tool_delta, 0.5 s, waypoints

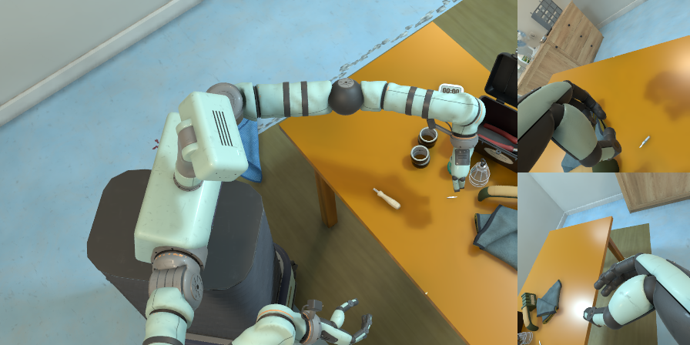R 3 1416 428, 58 38 72, 52 51 -69, 26, tips 13 20 105, 20 59 105, 5 59 105. L 266 1639 822, 0 100 -1, 6 1 100, 7, tips 14 -25 91, 15 -53 92, 5 -37 62. Camera 2479, -13 87 47, 99 14 0

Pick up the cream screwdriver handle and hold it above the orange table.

R505519630545485466499t500500500i500500499m500499500 L499500501500500500501t500500500i500500500m499500500
